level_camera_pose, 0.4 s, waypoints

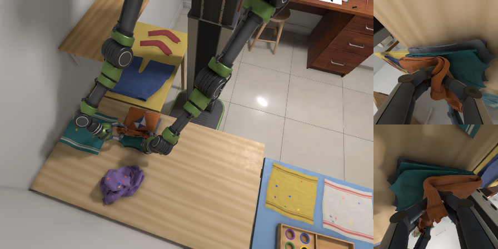R -342 998 402, 56 74 37, -17 -34 93, 1, tips 0 -13 145, 12 6 147, -12 5 148. L -204 999 371, -25 68 69, -71 35 -61, 0, tips 0 12 145, 12 -4 146, -12 -3 146. Base. Camera 1081, 1 91 40, 100 -1 0
R415749351556574537483466593001t500500500i500500500m500500500 L449750343475568569429535439000t500500500i500500500m500500500 B500500500

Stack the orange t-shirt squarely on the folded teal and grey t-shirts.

R414751350555575537483467593000t500523489i500481490m500481490 L449751342475569567430535438000t500479489i500516492m500516492
